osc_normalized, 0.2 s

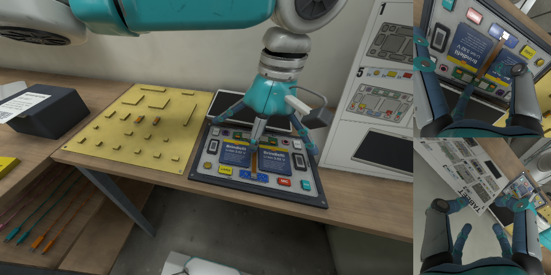R 442 -182 382, 10 -26 -96, 1 97 -26, 60, tips 0 -37 123, 36 0 123, 0 36 123, -36 0 123. L 391 -32 35, -6 0 -100, -96 27 6, 45, tips 0 29 123, 96 0 109, 0 -29 123, -93 0 111. Base. Head 13 46. Camera 156 18 259, 68 16 -72, 22 -97 0

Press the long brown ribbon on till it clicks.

[0.000, 0.000, 0.000, 0.000, 0.000, 0.000, 0.05, 0.000, 0.000, 0.000, 0.000, 0.000, 0.000, 0.000, 0.000, 0.000, 0.000, 0.000, 0.000, 0.017, -0.002, -0.007, 0.013, 0.005, 0.166, 0.28, 0.000, 0.000, 0.000, 0.000, 0.000, 0.000, 0.000, 0.000, 0.000, 0.000, 0.000, 0.000, 0.000, 0.000, 0.000, 0.000, 0.000]
